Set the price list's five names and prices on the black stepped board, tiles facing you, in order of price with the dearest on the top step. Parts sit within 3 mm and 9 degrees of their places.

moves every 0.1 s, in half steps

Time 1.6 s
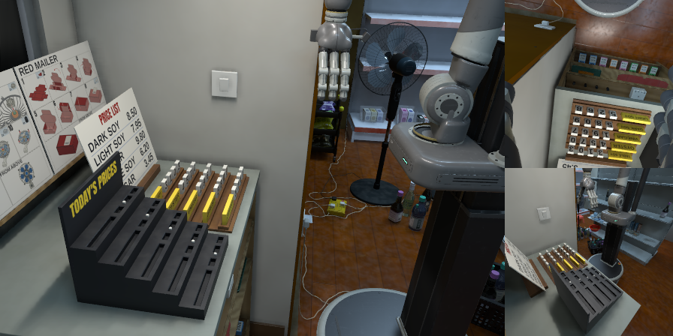C528 R559586551500600500498500400152t500408676i530590678m500590678r470590678e648489518

Rt500501500i500499500m500499500r500499500
R498500492500506500500t500509500i500491500m500491500r500491500
R495502478500512502500t500512500i500488500m500488500r500488500
R490506461498522502500t500511499i500489499m500489499r500489499
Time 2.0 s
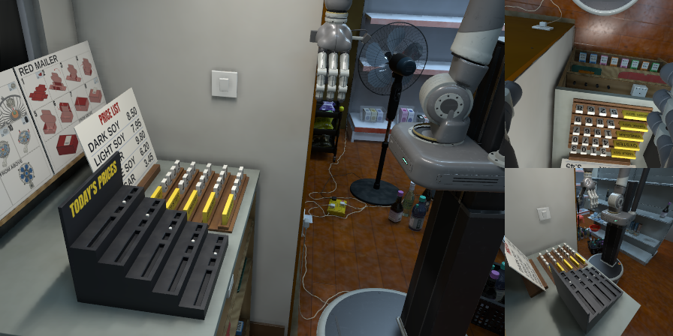C528 R558587547499600500491500400139t500417677i530580679m500580679r470580679e649489518

R485510451498532502500t500508499i500490499m500490499r500490499
R477518449496536504500t500507500i500489500m500489500r500489500
R473526450496536504500t500507500i500488500m500488500r500488500
R470532456496536504500t500507500i500488500m500488500r500488500
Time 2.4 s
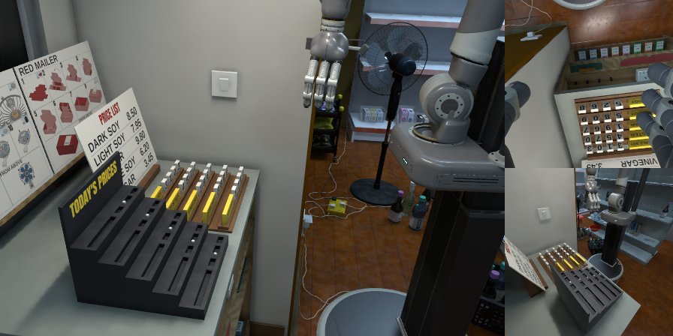C528 R553591536497600498464497407118t500425676i530567678m500567678r470567678e647489518

R468536462496536504500t500507500i500488500m500488500r500488500
R466540468498536504500t500508499i500488500m500488500r500488500
R463542472498536506500t500508499i500488500m500488500r500488500
R463546474496536506500t500509499i500488500m500488500r500488500
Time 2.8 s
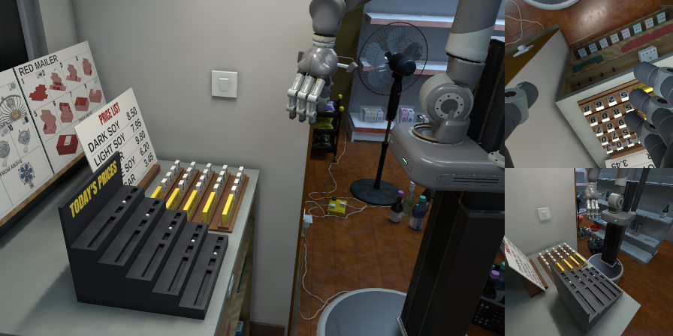C528 R545600529494600498440494420095t500434676i530552678m500552678r470552678e639488519

R465548478496536504500t500510500i500488500m500488500r500488500
R465550484496536504500t500511500i500488500m500488500r500488500
R465550486498534506500t500511500i500488500m500488500r500488500
R467550488498534506500t500511500i500488500m500488500r500488500
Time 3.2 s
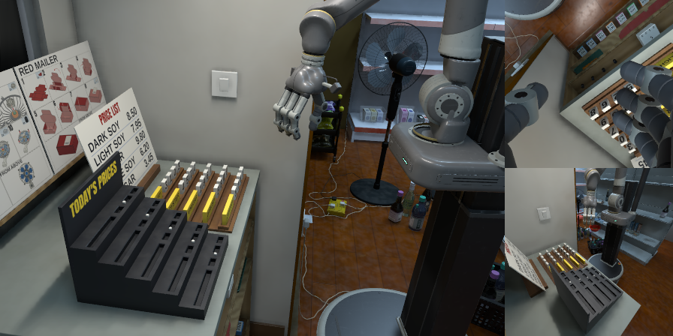C528 R537612525491600498421491440070t500445676i530539678m500539678r470539678e628488521

R470550490498534504500t500512500i500488500m500488500r500488500
R472550495498532504500t500512500i500488500m500488500r500488500
R472548495498532506500t500512500i500488500m500488500r500488500
R476546495498532506500t500512500i500489500m500489500r500489500
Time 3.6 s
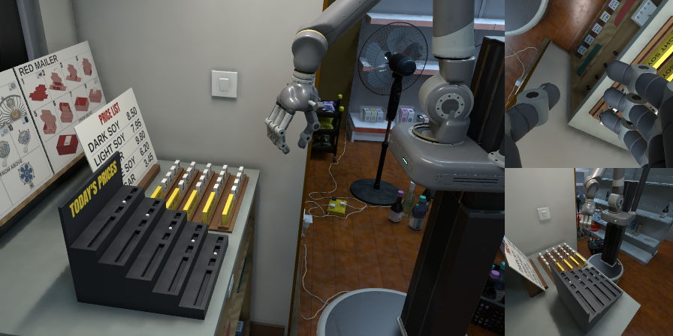C528 R532621524488599499409489460046t500457676i530526678m500526678r470526678e616490523

R480544497498532504500t500512500i500495500m500495500r500495500
R482542499498532504500t500512500i500496500m500496500r500496500
R484538499498530504500t500512500
R488536499498530504500t500512500
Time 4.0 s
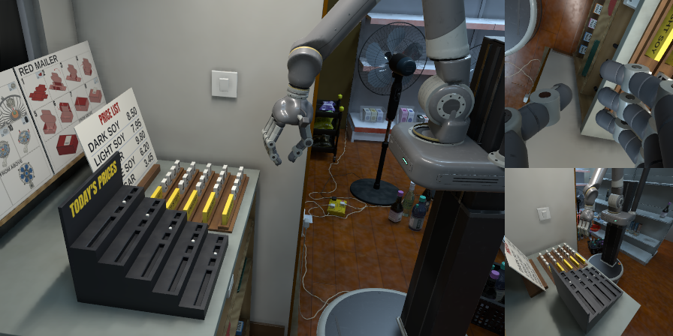C528 R527631523486599500402486483027t500470676i530520678m500520678r470520678e607492523

R490534499498530504500t500503499i500497499m500497499r500497499
R494530502498528504500t500509497i500494498m500494498r500494498
R496528502498528504500t500502500i500499500m500499500r500499500
R498522500498524504500t500509498i500497499m500497499r500497499
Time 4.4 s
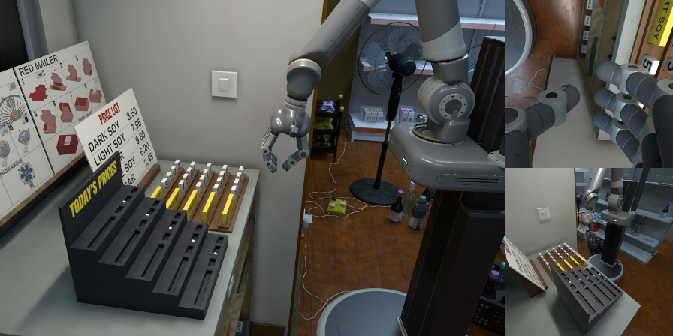C528 R526639523484599502402483508015t500478675i530516677m500516677r470516677e600494523

R500516500498518502500t500500501i500503501m500503501r500503501
R500508500500510502500t500502500i500501500m500501500r500501500
Rt500498502i500503501m500503501r500503501
hold
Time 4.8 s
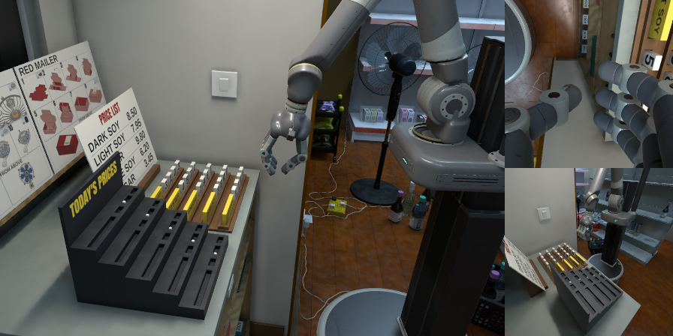C528 R525640523483598503403482515015t500479676i530518678m500518678r470518678e599495522

R500500500t500499501
hold
B505500500
B518500500
B534500500
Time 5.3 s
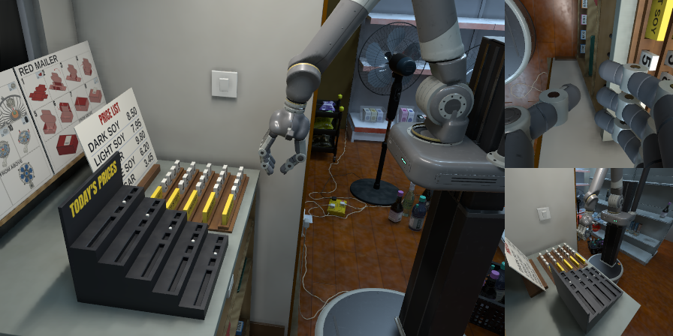C528 R523640523482598503403482515016t500479676i530518678m500518678r470518678e596495522

B545500501
B548500501
B543500500
B532500500
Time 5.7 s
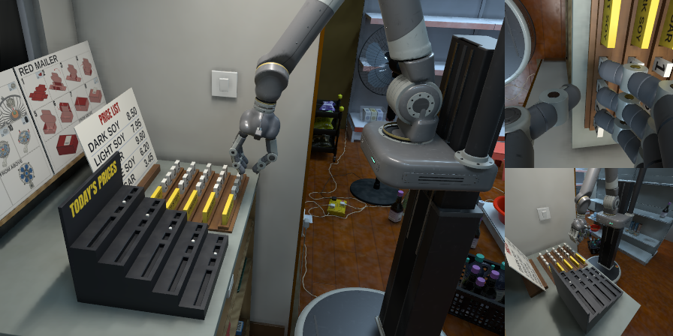C528 R502641523483598503403482515016t500479676i530519678m500519678r470519678e576495522

B516500500
hold
hold
hold
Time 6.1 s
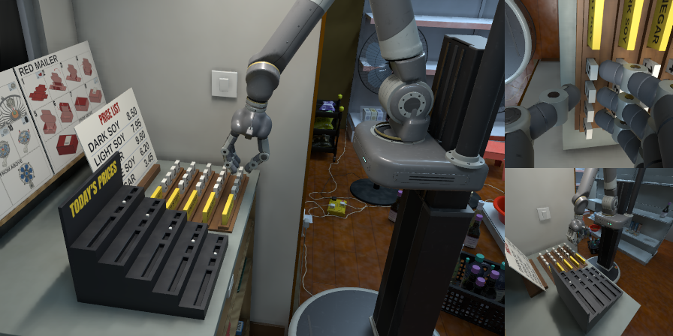C528 R499640523482598503403482514016t500479676i530519678m500519678r470519678e572495522

hold
hold
hold
R490520503
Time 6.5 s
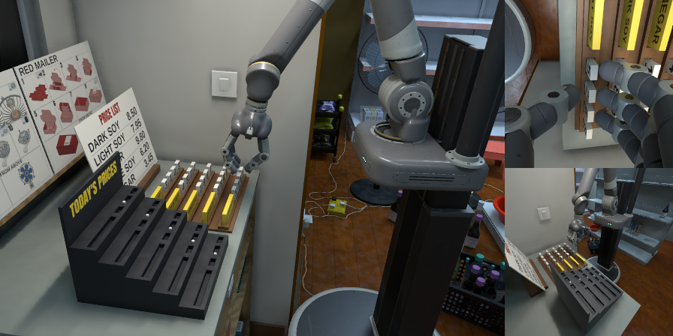C528 R498640523483598503403482515016t500479676i530519678m500519678r470519678e572495522

R478542507
R474554509
R478552509
R488538505
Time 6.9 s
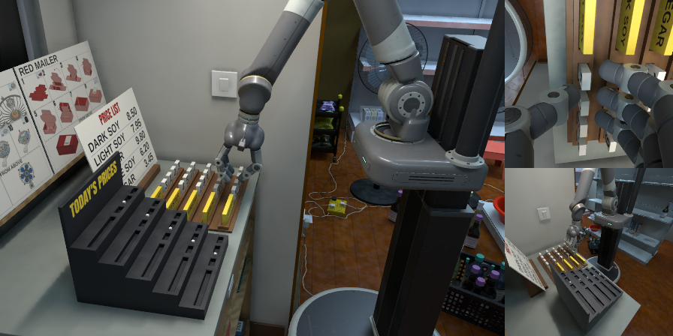C528 R493651525483599503403483515016t500479676i530519678m500519678r470519678e559500523

R496526502
R500512500
hold
hold
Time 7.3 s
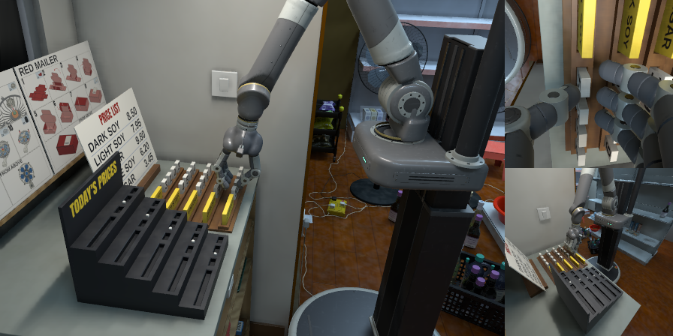C528 R493655525483598503403482515016t500479676i530519678m500519678r470519678e556502523

hold
hold
R500516500
R500530502
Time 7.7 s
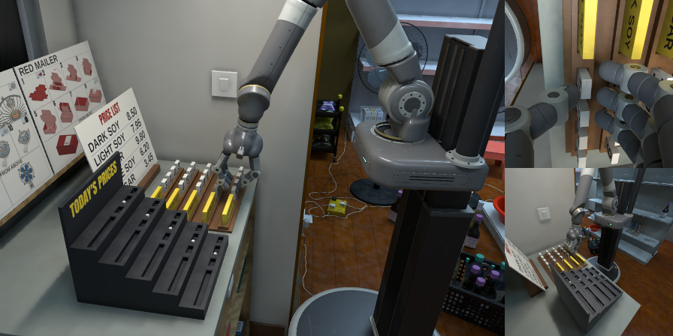C528 R493656525482598503403482515016t500479676i530519678m500519678r470519678e555503523

R498532502
R500524500
R502512498
hold
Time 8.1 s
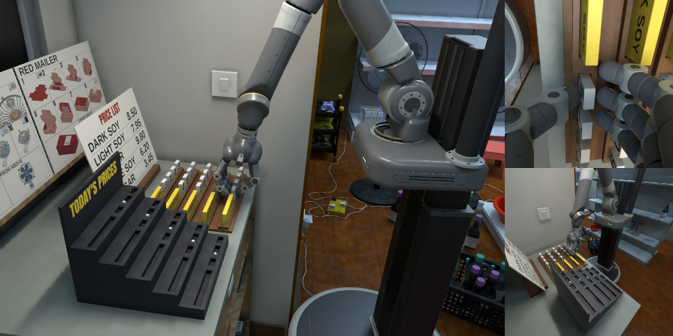C528 R493661525483598503403482514016t500479676i530519678m500519678r470519678e551506523

R500500500
hold
Rt500505500i500496500m500496500r500496500
Rt500503499i500499500m500499500r500499500
Rt500503499i500498500m500498500r500498500
Rt500501500
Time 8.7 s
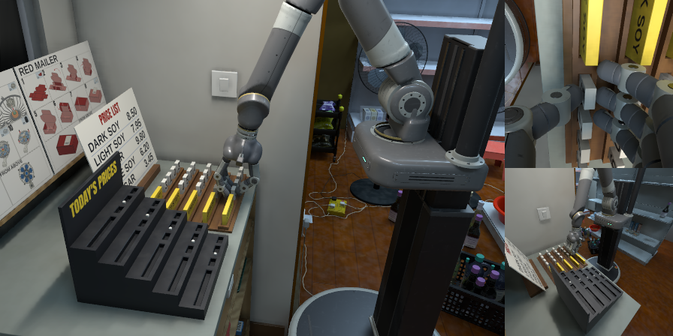C528 R493661525483598503403482515012t500482675i530517678m500517678r470517678e551506523

Rt500503499i500498499m500498499r500498499
hold
R500498500
R500492500m500499500
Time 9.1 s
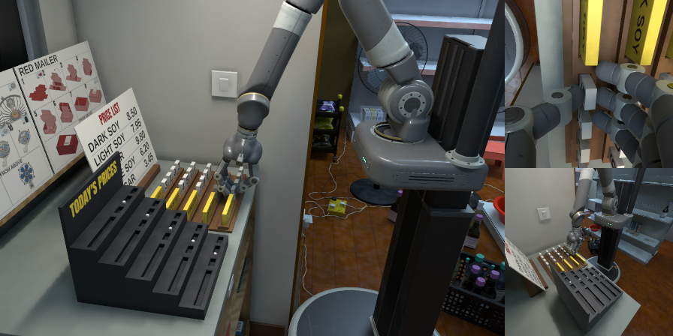C528 R493661525483598503403482514010t500483675i530515677m500516678r470515677e551506523

R500486500t500501500
R500474500
R500462498
R499454482
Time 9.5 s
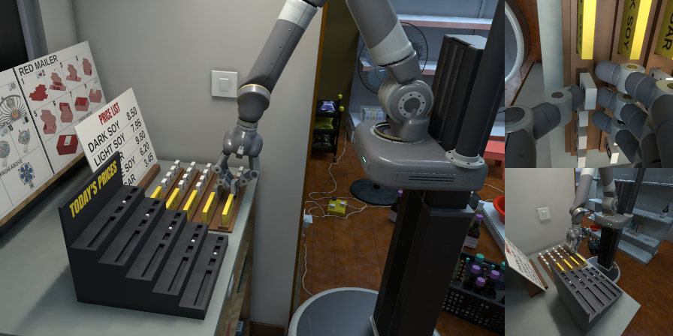C528 R493654525482598503403482515010t500483675i530515677m500517678r470515677e556502523

R496454464502500498500
R493458444504500498500
R490466429504500500500m500498499
R490476419506502500500
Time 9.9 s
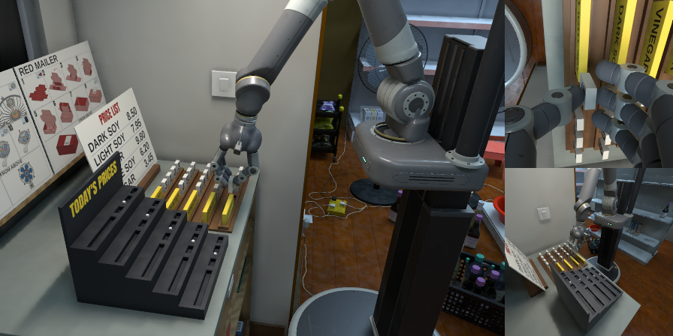C528 R491645511483598505403482514010t500483675i530515677m500516678r470515677e562499516

R491486409506502500500
R489496403506500500500
R487502403506500500500m500499500
R489508403506500500500
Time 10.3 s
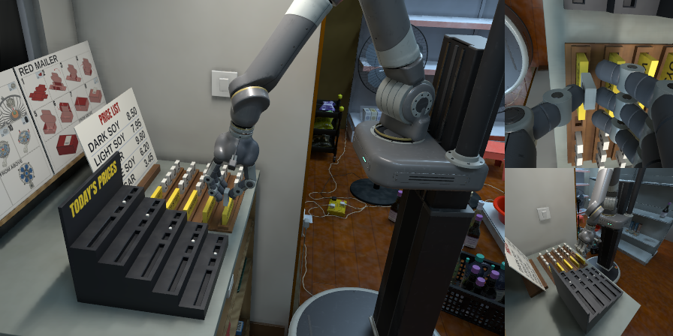C528 R488645490483598510403481514010t500483675i530515677m500516678r470515677e562501503

R491512407506500500500
R491516413506500500500
R490518421504500500500
R493520436502500500500
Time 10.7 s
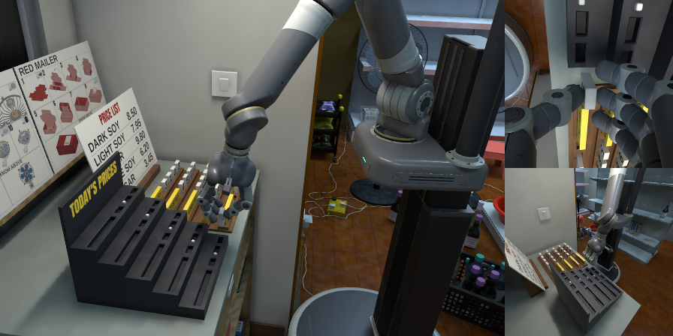C528 R486648471483597514403481514010t500483675i530515677m500516678r470515677e559507490

R495522452502500502500
R497524474
R500522492
R500512502
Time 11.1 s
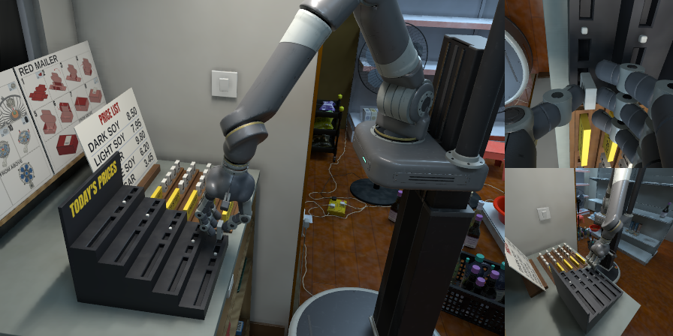C528 R486653466482597515403480514010t500483675i530515677m500516678r470515677e557511484

hold
hold
hold
R502510500
R502518500500498498500
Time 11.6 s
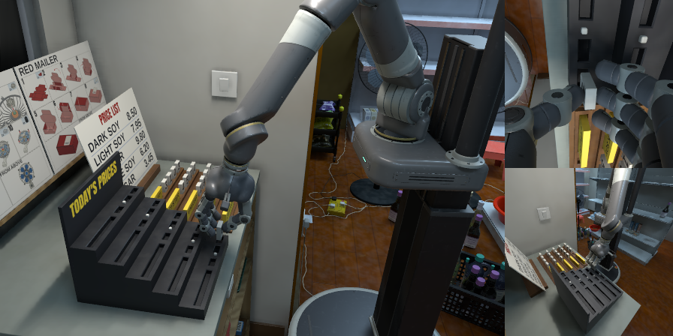C528 R486654466482597515403480513010t500483675i530515677m500516678r470515677e556511483

R502514500
R500510500498500500500
R500514506486500503500
R499518514476500505500
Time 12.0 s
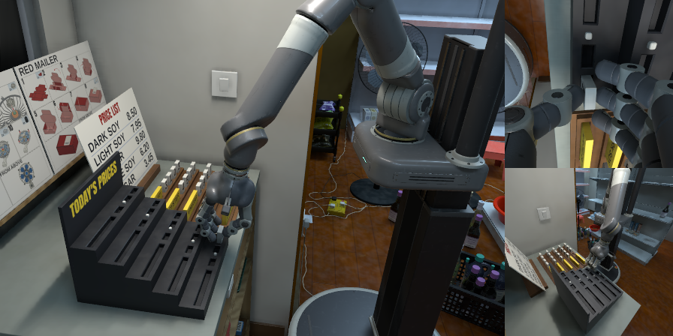C528 R486657466482598513403481513010t500483675i530515677m500516678r470515677e554512485

R499510514482500503500
hold
hold
hold
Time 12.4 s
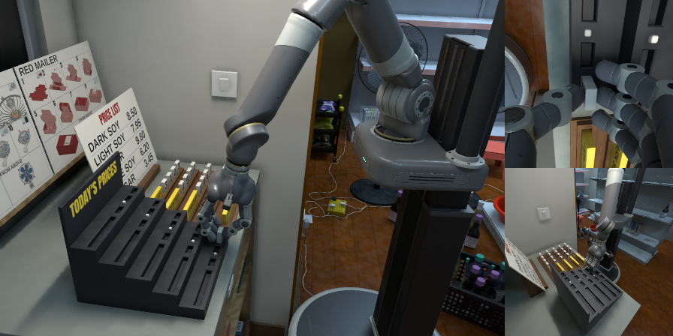C528 R486659467480598503403480515010t500483675i530515677m500517678r470515677e552511490

hold
hold
hold
Rt500501500m500499500
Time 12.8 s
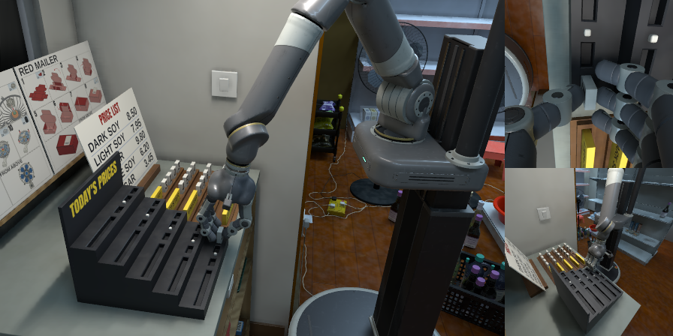C528 R486659468480598503403480515010t500483675i530515677m500517678r470515677e552511490

Rt500498500i500502500m500502500r500502500
Rt500497500m500503500
Rm500502500
hold
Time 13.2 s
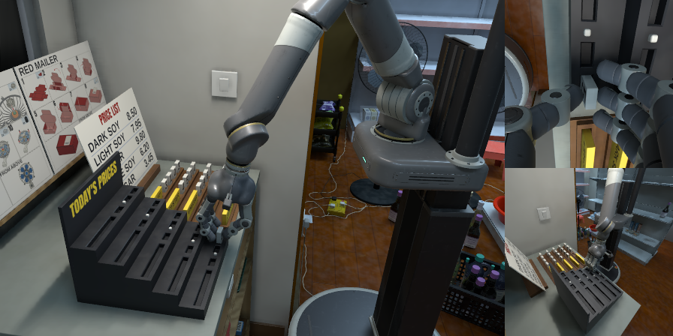C528 R486659468480598503403480515014t500481675i530517677m500519678r470517677e552511490

R500494500t500498500i500501500r500501500
R502484500i500502501r500502501
R499476510
R495472526
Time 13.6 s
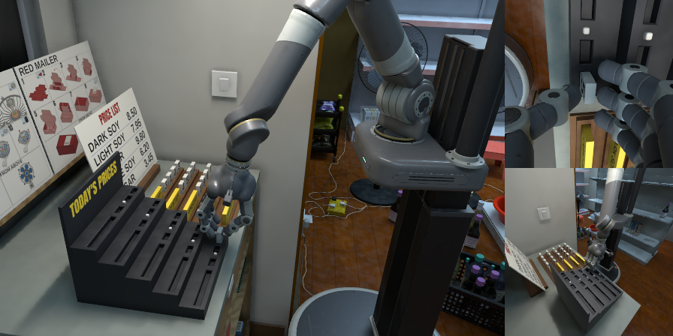C528 R486656469480598503403480515016t500479676i530518678m500519678r470518678e554509491

R486472543
R477476557500500498500
R468482568
R458486578
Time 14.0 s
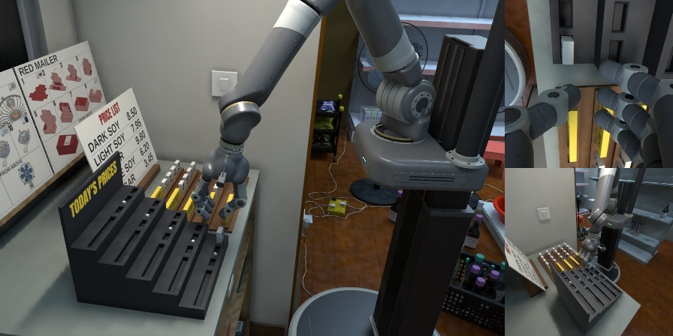C528 R482651478481598503403481515016t500479676i530518678m500519678r470518678e554506500

R453488586
R451492590500500498500
R447496593
R447500593
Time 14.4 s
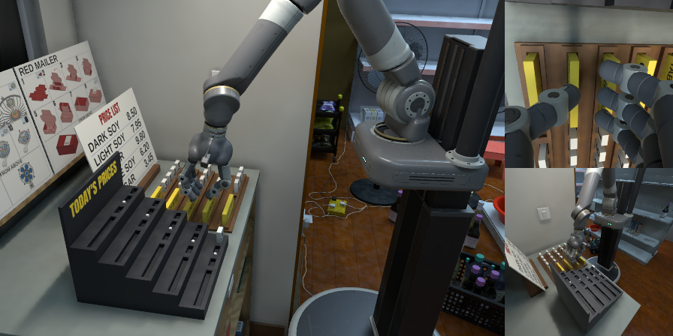C528 R470649500482598503403482515016t500479676i530519678m500519678r470518678e548508511

R447502591
R449502587500500500500
R452504580
R456508574500500500500
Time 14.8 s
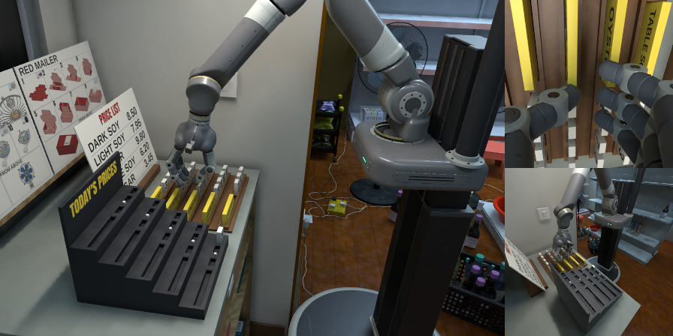C528 R459649520483598503403482515016t500479676i530519678m500519678r470519678e542513522

R463512564
R469514552500500500500
R480516533
R493518514
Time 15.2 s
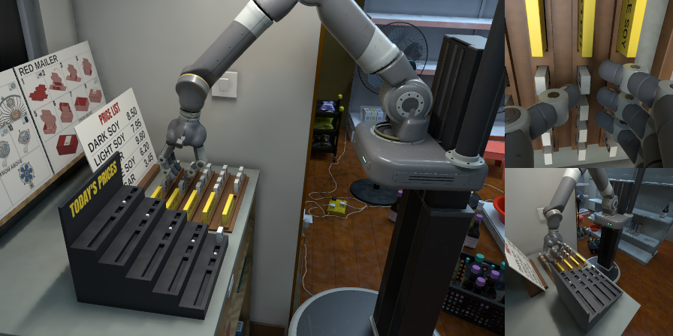C528 R452653531483599503403483515016t500479676i530519678m500519678r470519678e537518528

R498514500
R500508498
hold
hold
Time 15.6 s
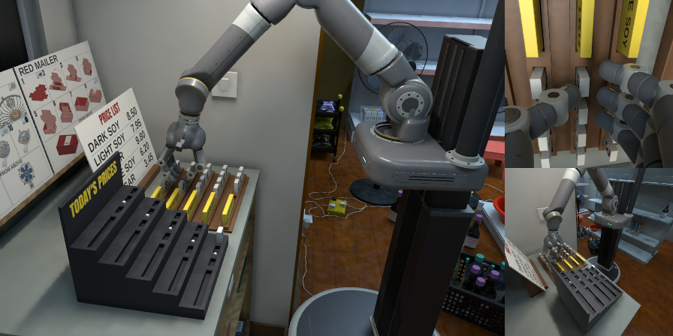C528 R452655531483599503403483515016t500479676i530519678m500519678r470519678e536519528

hold
R502516500
R502532500
R500532500
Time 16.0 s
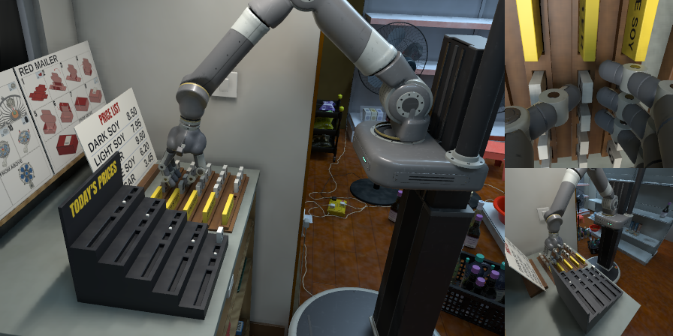C528 R452658531483599503403483515016t500479676i530519678m500519678r470519678e534521528

R500524500
hold
hold
R500500500
hold
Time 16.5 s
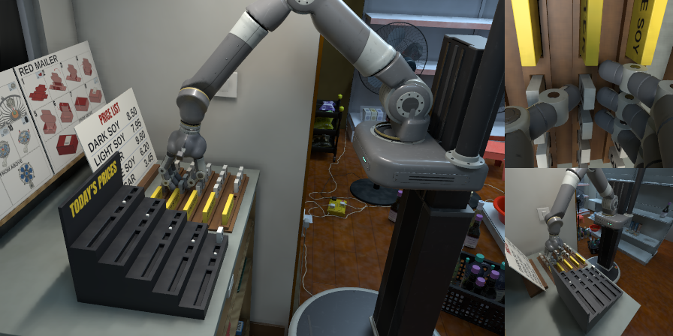C528 R452661531483598503403483515016t500479676i530519678m500519678r470519678e533522528

Rt500503500i500496500m500496500r500496500
Rt500504500m500495500
Rt500504500i500496500r500496500
Rm500499499
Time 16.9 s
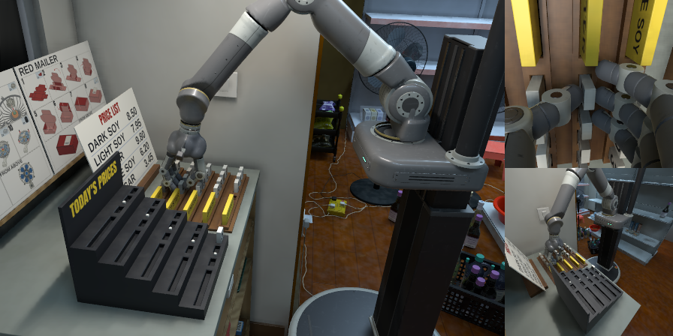C528 R452661531483598503403483515010t500482676i530515678m500515678r470515678e533522528

R500498500t500502499i500499499m500499499r500499499
R500492500t500503499i500498499m500498499r500498499
R500486500
R500474500m500497499
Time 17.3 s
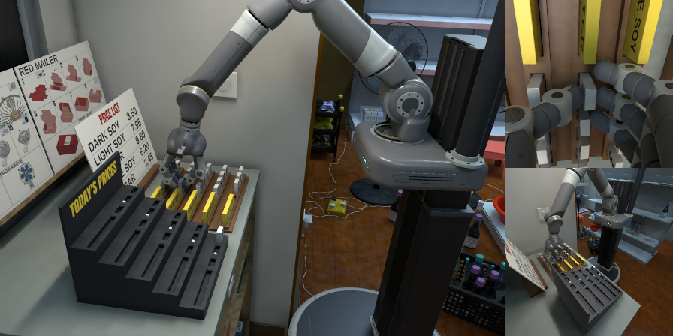C528 R452659531483598503403483515009t500483675i530513677m500516678r470513677e533521528

R502464498
R511462483
R520464463
R527468443502500498500e528472471
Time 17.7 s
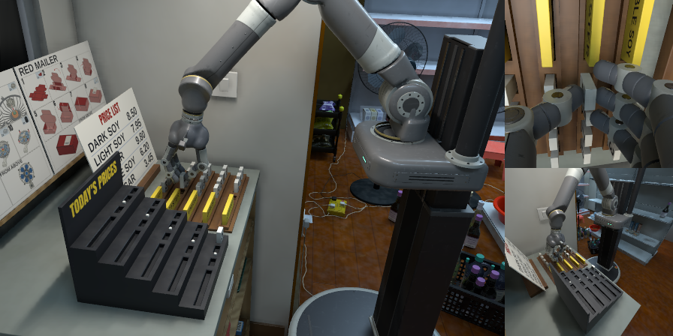C528 R455651526483598503403482515009t500483675i530513677m500516678r470513677e538516526

R530474429504500500500
R530478419504500500500
R533482412504500498500
R533486404504500498500
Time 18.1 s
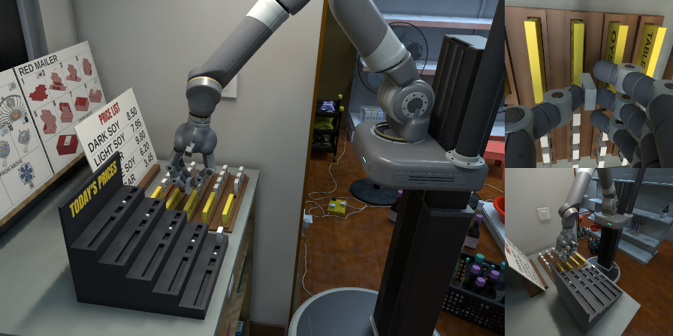C528 R461647510483598506403482514009t500483675i530513677m500516678r470513677e544511516

R533488400506500500500
R533490400506500500500
R533494398506500500500
R533498400506500500500
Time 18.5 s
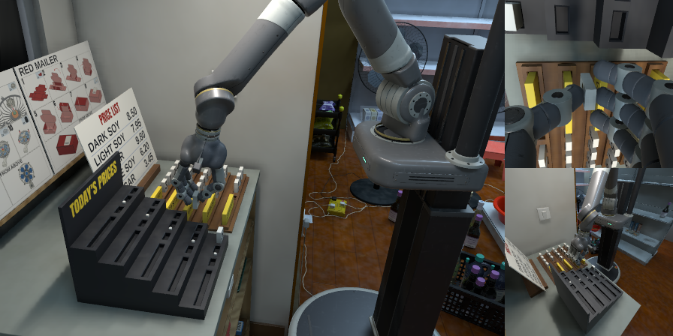C528 R470644485482598510403481513009t500483675i530513677m500516678r470513677e550509502

R533502402504500498500
R535506410504500500500
R534510418504500500500
R536514430504500500500
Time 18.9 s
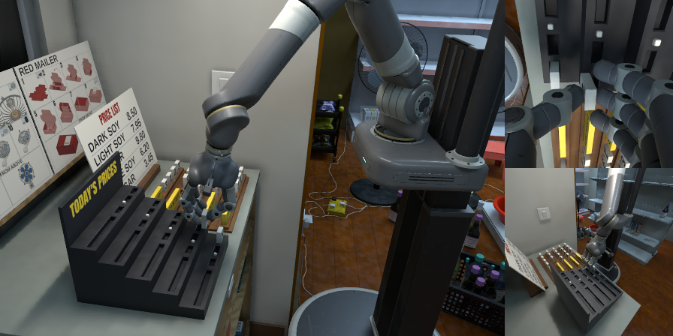C528 R477646465482597514403480513009t500483675i530513677m500516678r470513677e553510490

R535518442
R534522460502500500500
R531524476
R519526489
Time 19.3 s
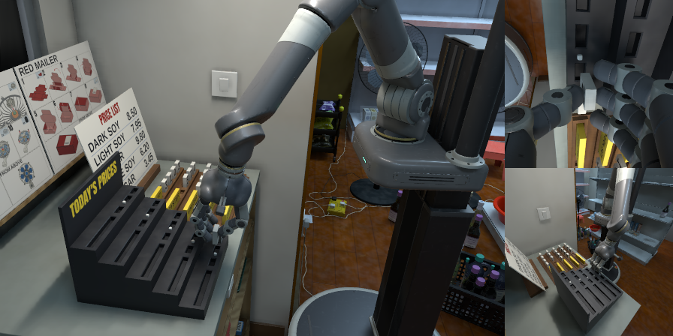C528 R484651457482597515403480513009t500483675i530513677m500516678r470513677e555512482

R506524498
hold
R500502500
hold
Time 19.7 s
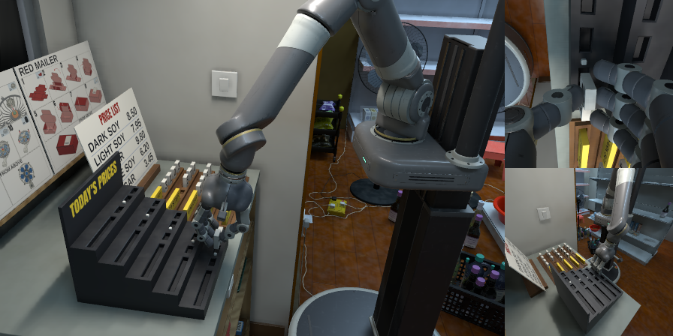C528 R485654457482597515403480513009t500483675i530513677m500516678r470513677e555514481

hold
R500510500
R500516500
R500514498500502500500
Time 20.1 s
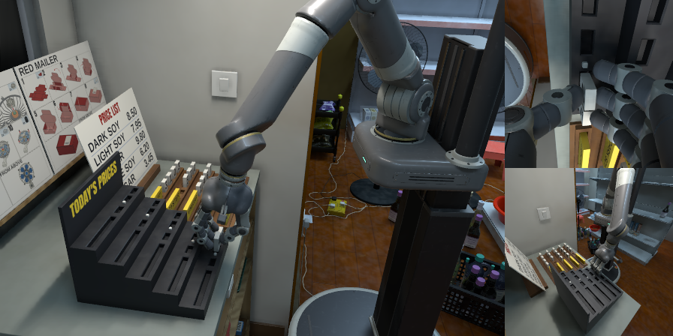C528 R485655457482597515403480513009t500483675i530513677m500516678r470513677e554515481

R500510498498502500500
R502512506486500501500
R501518514476498503500
R501518514482500503500
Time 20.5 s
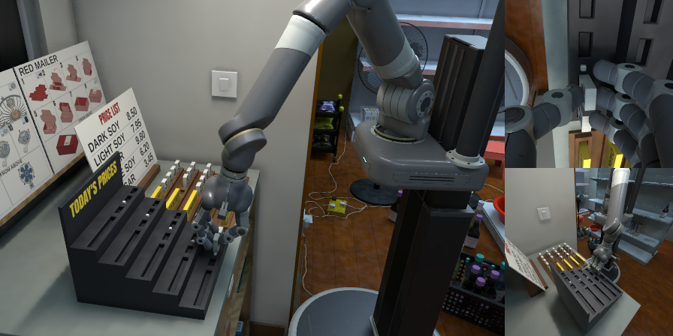C528 R484657457480598506403480514009t500483675i530513677m500516678r470512675e552513485

hold
hold
R502498500498500500500
hold
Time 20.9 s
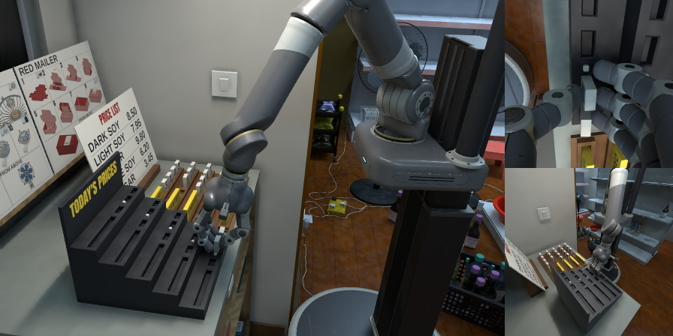C528 R485659458480598503403480516009t500483675i530513677m500516678r470514678e551513486

hold
Rt500501500m500498500
Rm500499500r500499500
Rt500499500i500501500m500501500r500501500
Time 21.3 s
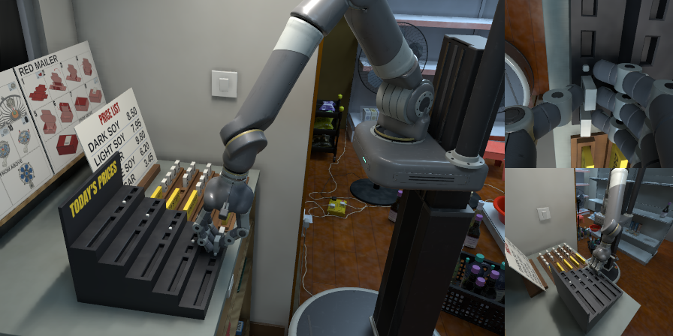C528 R485659458480598503403480516010t500483676i530513677m500516678r470514678e551513486

Rt500498500i500503500m500502500r500502500
Rt500497500m500503500r500503500
hold
Ri500503500m500501500r500503500
